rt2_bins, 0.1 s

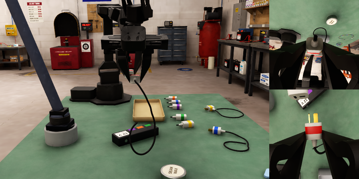R 250 -109 223, -3 20 -98, 100 9 -1, 24. L 224 -22 225, 9 -71 -69, 99 14 -1, 24. Camera 318 -714 344, -11 96 -24, 99 11 -2

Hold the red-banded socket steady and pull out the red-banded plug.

0 128 128 128 128 128 128 202 128 128 128 128 128 128 202
